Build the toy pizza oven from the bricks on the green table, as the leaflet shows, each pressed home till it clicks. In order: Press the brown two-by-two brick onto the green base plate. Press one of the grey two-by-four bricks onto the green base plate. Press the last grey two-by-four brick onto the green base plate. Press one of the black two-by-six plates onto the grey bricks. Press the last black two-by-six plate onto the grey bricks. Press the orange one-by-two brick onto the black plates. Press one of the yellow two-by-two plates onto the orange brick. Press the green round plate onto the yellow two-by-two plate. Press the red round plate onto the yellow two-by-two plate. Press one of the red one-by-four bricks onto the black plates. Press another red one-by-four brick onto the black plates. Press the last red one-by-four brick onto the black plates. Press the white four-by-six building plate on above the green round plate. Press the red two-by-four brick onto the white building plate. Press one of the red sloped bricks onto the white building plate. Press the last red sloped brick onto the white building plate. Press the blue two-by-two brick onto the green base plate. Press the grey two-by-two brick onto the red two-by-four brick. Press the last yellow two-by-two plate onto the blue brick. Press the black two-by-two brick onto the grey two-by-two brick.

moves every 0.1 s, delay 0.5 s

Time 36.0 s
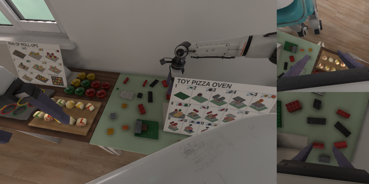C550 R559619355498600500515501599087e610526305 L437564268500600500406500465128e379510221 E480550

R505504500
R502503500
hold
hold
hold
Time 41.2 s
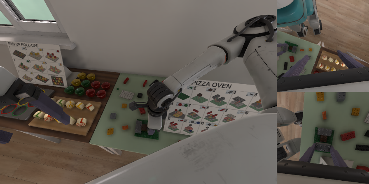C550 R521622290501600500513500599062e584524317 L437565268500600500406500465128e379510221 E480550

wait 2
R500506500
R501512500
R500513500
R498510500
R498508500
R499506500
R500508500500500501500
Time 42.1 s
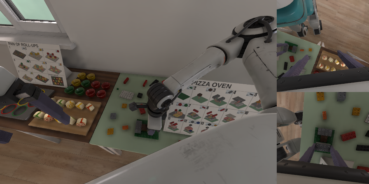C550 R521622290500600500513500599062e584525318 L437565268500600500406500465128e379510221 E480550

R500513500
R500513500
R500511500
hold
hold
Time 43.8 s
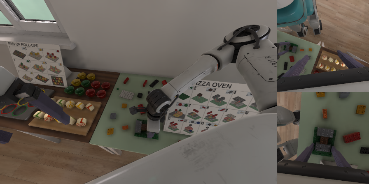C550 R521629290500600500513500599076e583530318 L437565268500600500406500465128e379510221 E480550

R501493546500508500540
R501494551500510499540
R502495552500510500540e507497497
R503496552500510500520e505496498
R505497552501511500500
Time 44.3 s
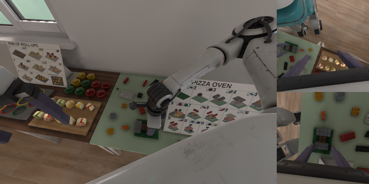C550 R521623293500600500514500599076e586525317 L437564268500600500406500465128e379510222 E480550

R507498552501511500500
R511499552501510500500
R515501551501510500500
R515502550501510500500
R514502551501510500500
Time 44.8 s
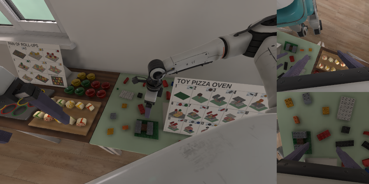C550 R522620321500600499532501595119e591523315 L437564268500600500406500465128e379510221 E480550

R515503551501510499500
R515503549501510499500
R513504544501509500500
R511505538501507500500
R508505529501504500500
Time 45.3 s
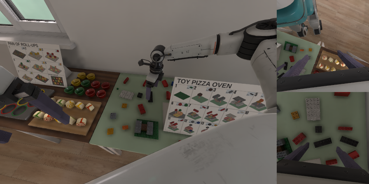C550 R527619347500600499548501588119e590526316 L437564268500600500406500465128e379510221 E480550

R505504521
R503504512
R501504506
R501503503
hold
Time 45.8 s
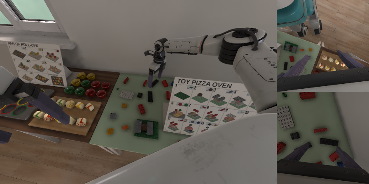C550 R535621374500600499564501577119e581532319 L437564268500600500406500465128e379510221 E480550

R500500500
hold
hold
R499507500
R498514500500499500500
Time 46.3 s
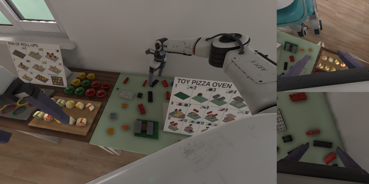C550 R537623381500600500565500576119e576535320 L437564268500600500406500465128e379510221 E480550

R498516500
R499512500
R500507500
R500504500
hold
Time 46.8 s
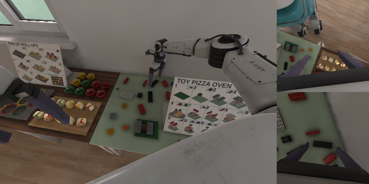C550 R537624381500600500565500576119e576536320 L437564268500600500406500465128e379510222 E480550

hold
hold
R500500500500500500460
R500500500500500500460
R500500500500500500460
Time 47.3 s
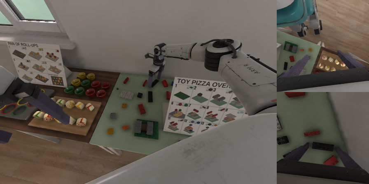C550 R537630381500600500564500577119e574539320 L437564268500600500406500465128e379510221 E480550

hold
R500500500500500500469
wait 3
R499497497
R497491493e505487500
R493487485500503500500e511483499
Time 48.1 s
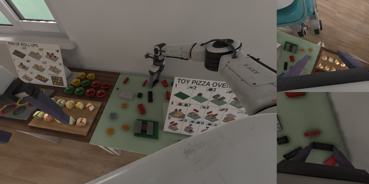C550 R536630381500600500564500577088e574539320 L437564268500600500406500465128e379510221 E480550

R488488473500509500500
R484490464500514500500
R481490459499516500500
R481490456499517500500
R481490455499517500500
R482491454499517500500
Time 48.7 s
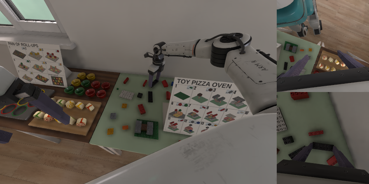C550 R534626376500600500567500574088e577535320 L437565268500600500406500465128e379510222 E480550

R484493453499518500500
R486495452499518500500
R489497452499517500500
R492499451499517500500e499491499
R493499451499518500500e498490499
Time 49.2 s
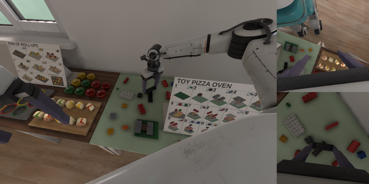C550 R525621355500600501585499553088e585526317 L437564268500600500406500465128e379510221 E480550

R493500451499518500500e493495501
R492501451499517500500e491496502
R493501454499516500500
R495502460499514500500
R495503468499510500500
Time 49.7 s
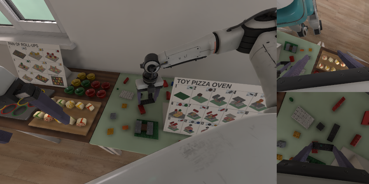C550 R518619325500600501598500518088e586521316 L437565268500600500406500466128e379510221 E480550

R496504475
R497504484
R499504492
R500503497
R500501499
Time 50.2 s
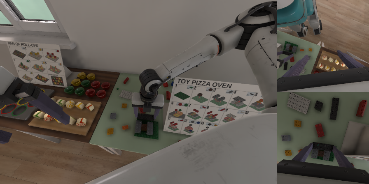C550 R514619301500600500599500489088e581519317 L437564268500600500406500465128e379510222 E480550

hold
hold
hold
hold
hold
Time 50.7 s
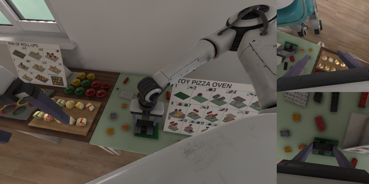C550 R514621295500600500599500487088e576520318 L437564268500600500406500465128e379510221 E480550

hold
R500502500
R499504501
R499504501
R500503500
R500503500
R500505500
R500510500
R500516500
R500517500500500500500
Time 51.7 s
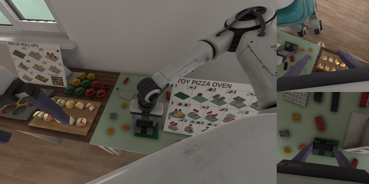C550 R513622295500600500599500487088e576521319 L437564268500600500406500465128e379510221 E480550

Re497504502
hold
hold
R500506500
R500501500500500500514
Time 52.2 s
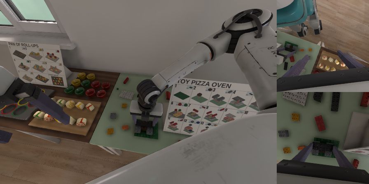C550 R513624295500600500599500487089e575522319 L437564268500600500406500465128e379510222 E480550

R500500500
hold
hold
hold
hold
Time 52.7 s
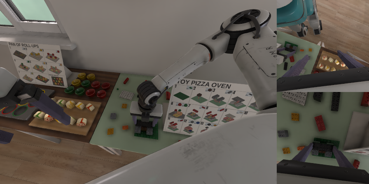C550 R513625295500600501599500487088e575522319 L437565268500600500406500465128e379510222 E480550

R500498500 L500500501
R500492504 L497497508
R500487508499499500500 L493494518
R500490513499494500500 L490491527
R500495516500488500517 L488489532
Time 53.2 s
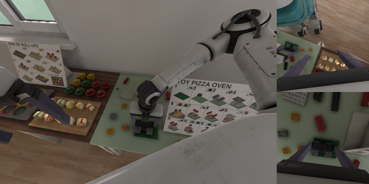C550 R513625295500600500599500487102e575522319 L437565268500600500406500465128e379510221 E480550

R500497518500485500500 L487489534
R499498518500483500500 L488490532
R499498518500482500500 L491492525e508494511
R500498518500482500500e503499499 L493493518
R501498519501482500500e503498499 L496495512
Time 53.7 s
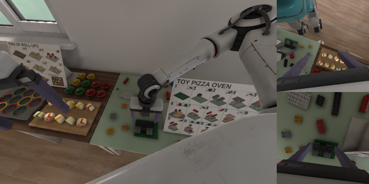C550 R513621299500600500600500494102e578520318 L434562277500600500406500465128e380510225 E480550

R501499518501482500500e503499499 L497498507
R502500518500482500500e504500499
R502499519500482500500
R502499518500482500500
R503500517500482500500
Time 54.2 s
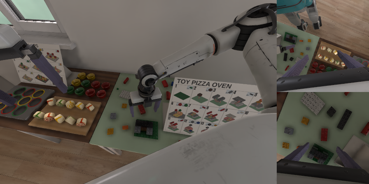C550 R513619309500600500596500527119e580520318 L429556291500600500406500466128e384507232 E480550

R505501517500482500500
R507501517500482500500
R508501517500482500500
R508502517500482500500
R508502517500482500500
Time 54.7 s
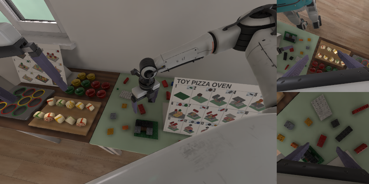C550 R514619319500600500581500558119e582520317 L428556292500600500406500465128e385507233 E480550

R508502516501482500500
R507501516501482500500
R507501517500482500500
R508502517500482500500e503500499
R507503516500482500500
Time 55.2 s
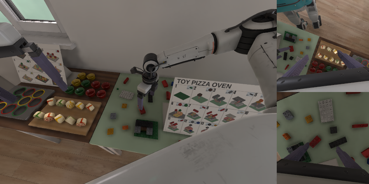C550 R518619329500600499556500583119e585522317 L428556292500600500406500465128e385507233 E480550

R506502515500484500500
R506503513500487500500
R507505514500493500500
R507506515
R505506511
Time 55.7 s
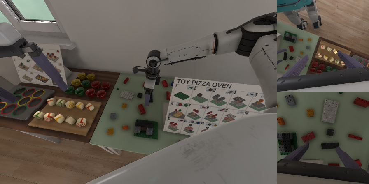C550 R522620337500600500528500596119e588523316 L428556292500600500406500465128e385507233 E480550

R502505505501500500500
hold
hold
R500500500500500500500
hold
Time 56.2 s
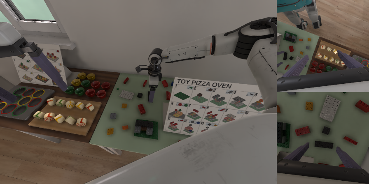C550 R526623346500600499509501600119e588525316 L428556292500600500406500465128e385507233 E480550

hold
R500507500500499500500
R500515500500498500500
R500516500500498500500
R500512500
R500507500
R500504500
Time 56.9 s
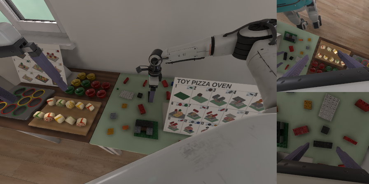C550 R526624347500600500508500600119e588526316 L428556292500600500406500465128e385507233 E480550

hold
hold
hold
R500499500500500500460
R500500500500500500460
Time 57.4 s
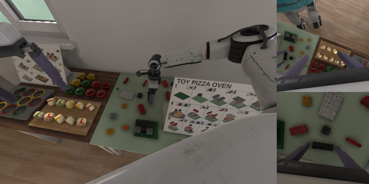C550 R526630347500600500506500600119e587530317 L428556292500600500406500465128e385507233 E480550

R500500500500500500460
R500500500500500500460
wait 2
R499496497
R498490493
R497488488500496500500
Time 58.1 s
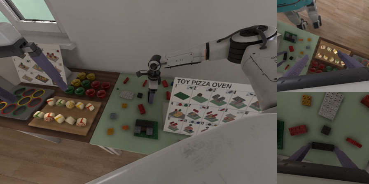C550 R526631347500600500506500600094e587530317 L428556292500600500406500465128e385507233 E480550

R496490484500490500500
R495492482500485500500
R495492480499483500500e500492499
R495492478499482500500
R494492477500482500500
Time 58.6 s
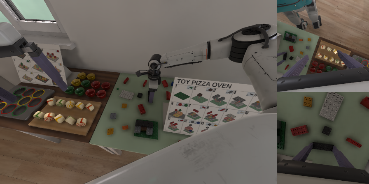C550 R526629346500600500506500600088e587528317 L428556292500600500406500465128e385507233 E480550

R494492478500482500500
R494493479499482500500
R495493478499482500500
R495492478500482500500
R494492478500482500500
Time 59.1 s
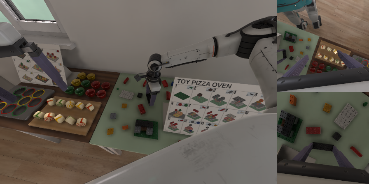C550 R523624336500600500482500598088e589525316 L428556292500600500406500465128e385507233 E480550

R494493478499482500500
R494495478499482500500
R495497477500482500500e492494501
R495498477500482499500
R495499477500482500500
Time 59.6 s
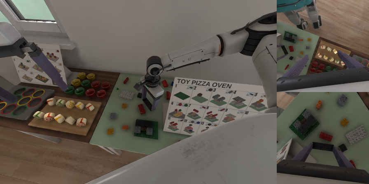C550 R520619323500600500446499584088e589522315 L428556292500600500406500465128e385507233 E480550

R495500477499482500500
R495501476499482500500
R495502476500481500500
R495502477500481500500
R496502478499483500500
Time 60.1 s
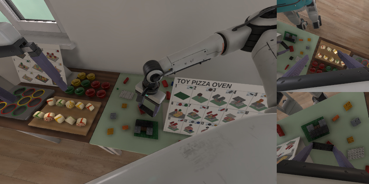C550 R517616310500600500420500560088e586519316 L428556292500600500406500465128e385507233 E480550

R496502481499486500500
R496504482500490500500
R497506482500495500500
R498506485e488501502
R498505492
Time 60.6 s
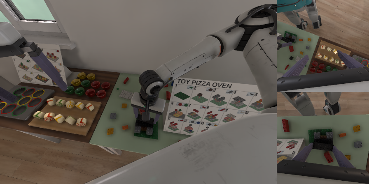C550 R514617297500600500404500528088e580520318 L428556292500600500406500465128e385507233 E480550

R499503497
R500502499
hold
hold
hold
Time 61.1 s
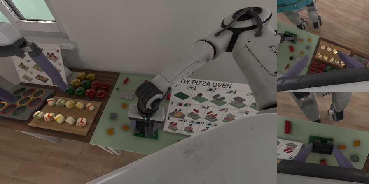C550 R512619287500600500401500513088e573521319 L428556292500600500406500465128e385507233 E480550

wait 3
R499503500
R499506500
R499506500
R499504501
R500502501
R500501502
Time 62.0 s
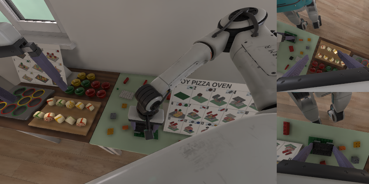C550 R512620286500600500401500513088e572521319 L428556292500600500406500465128e385507233 E480550

R500502502
R500504501
R501510500
R501516500
R501516500500500500500
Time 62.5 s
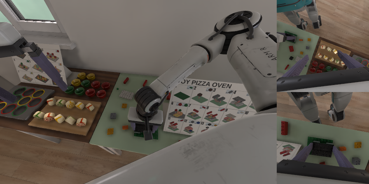C550 R512623286500600500401500513088e571523320 L428556292500600500406500465128e385507233 E480550

hold
R500501501
hold
hold
hold
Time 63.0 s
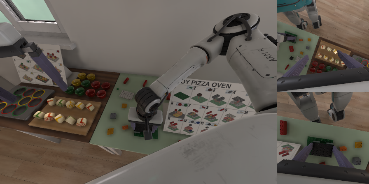C550 R512625287500600500401500513088e571524320 L428556292500600500406500465128e385507233 E480550

hold
R500500500
R500500500500500500514
hold
hold
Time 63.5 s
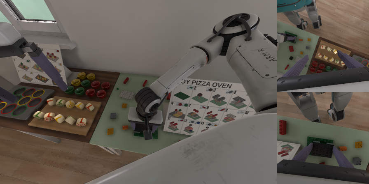C550 R512624287500600500401500513088e571524320 L428556292500600500406500465128e385507233 E480550

hold
R500499500
R498492500
R495486500500499500500
R484485502500496500500
R473487505500492500460
R465491506500489500460
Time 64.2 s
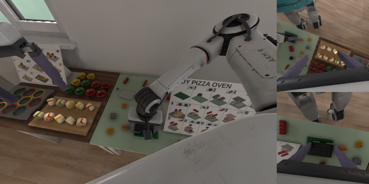C550 R512625287500600500401500513102e571524320 L428556292500600500406500465128e385507233 E480550

R462497506500487500460
R465505505500488500500
R472510505500490501500
R480512504500494501472
R487512503
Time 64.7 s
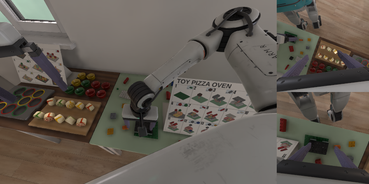C550 R505618288500600500400500506102e566521320 L428556292500600500406500465128e385507233 E480550

R494509501
R498505500e496499499
R499503500
hold
hold
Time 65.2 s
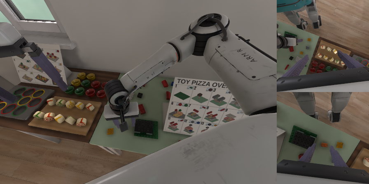C550 R488621291501600500401501487062e551525319 L428556292500600500406500465128e385507233 E480550

hold
R501503500500501500500
R502508500500502500500
R502513500
R501516499
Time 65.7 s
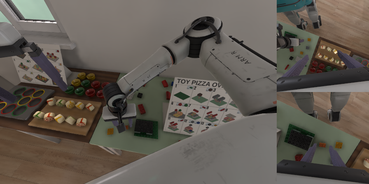C550 R486624291500600500401500487056e549526319 L428556292500600500406500465128e385507233 E480550

R500512500
R500505500
R500502500
hold
hold
hold
